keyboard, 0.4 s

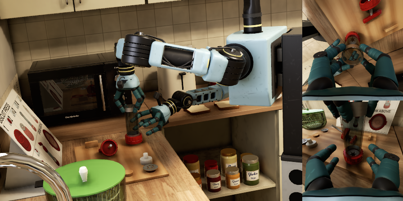R -89 517 1539, -79 26 -56, -58 0 82, 73, tips 19 -45 131, 19 44 131, -19 45 131, -19 -45 131. L -120 434 1518, -1 100 1, -96 -1 28, 30, tips 19 23 130, 19 -23 130, -19 -24 130, -19 24 131. Base. Camera 589, -3 26 96, 100 10 0

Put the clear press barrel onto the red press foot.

R> a18 f12 s13 L> f4 x15
